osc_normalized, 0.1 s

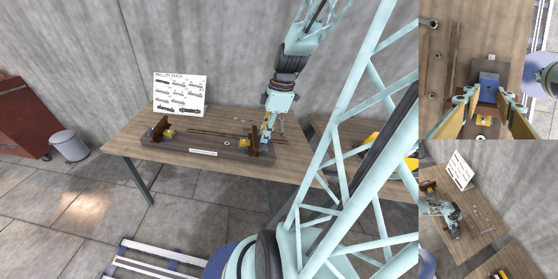R 469 -255 151, 0 0 -100, -86 51 0, 39. Base. Head -20 42. Camera 59 182 597, 70 -25 -66, -34 -94 0

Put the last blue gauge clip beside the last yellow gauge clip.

[0.000, 0.000, -0.022, 0.000, 0.000, 0.000, 0.66, 0.000, 0.000, 0.000, 0.000, 0.000]
